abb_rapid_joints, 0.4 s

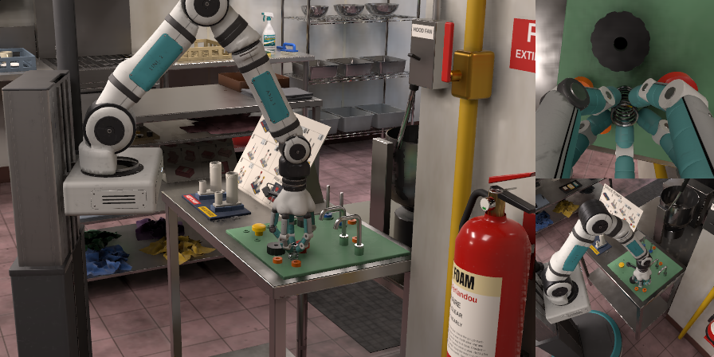R joints -5 33 121 1 26 19, 496 44 48, 0 1 -100, 97 -25 0, 23, tips 0 -19 147, 19 -6 146, 11 15 146, -11 16 146, -19 -6 146. Torso joints 744. Base. Camera 297 -1760 756, 7 96 -28, 100 -7 0
MoveAbsJ [-5.5,32.9,121.2,0.8,25.7,19.3], vmax, fine, tool0;
g_MoveTo 22.6;
Set_thumb [0.0,-19.5,146.5];
Set_index [18.7,-5.9,146.2];
Set_middle [11.4,15.4,146.2];
Set_ring [-11.3,15.6,146.4];
Set_little [-19.0,-6.0,146.4];
Set_torso [744.4];
Set_base [0.0,0.0,0.0];

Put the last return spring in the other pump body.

MoveAbsJ [-5.9,31.0,121.9,0.7,26.6,19.6], vmax, fine, tool0;
g_MoveTo 5.1;
Set_thumb [0.0,-10.3,142.5];
Set_index [6.6,-1.9,140.2];
Set_middle [3.2,3.7,139.4];
Set_ring [-2.6,3.8,139.0];
Set_little [-5.4,-1.8,139.6];
Set_base [-0.1,-0.1,0.0];
